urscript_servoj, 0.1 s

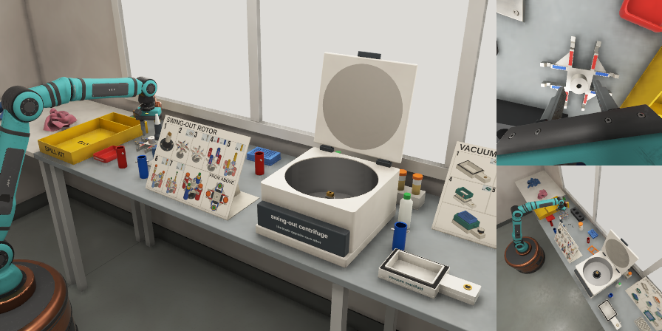R joints -3 21 81 0 78 -37, 861 36 885, 0 0 -100, -64 77 0, 52. Base. Camera -303 -1893 1773, 61 66 -44, 72 -69 -3
servoj([-0.0437, 0.3582, 1.4179, 0.0024, 1.3608, -0.6528])
rq_move(134)
set_base([0.000, 0.000, 0.0000])

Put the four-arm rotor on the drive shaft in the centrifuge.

servoj([-0.0440, 0.3639, 1.4588, 0.0026, 1.3132, -0.6527])
